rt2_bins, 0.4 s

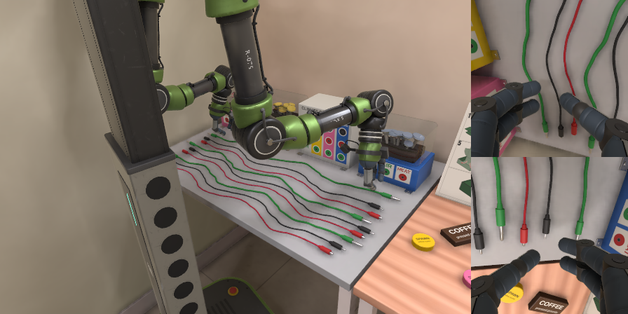R 462 -299 112, 29 -1 -96, 87 42 26, 20, tips 0 -19 145, 12 18 147, -12 18 147. L 316 328 108, 29 19 -94, -95 -5 -30, 21, tips 0 20 146, 12 -18 147, -12 -18 147. Base. Camera -268 -834 701, 41 77 -49, 86 -51 -10

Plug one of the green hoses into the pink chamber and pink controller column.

0 136 131 126 128 128 128 212 128 128 128 128 128 128 128 128 128 129 143 127 127 129 130 212 128 128 128 128 128 128 128 128 128 127 128 128
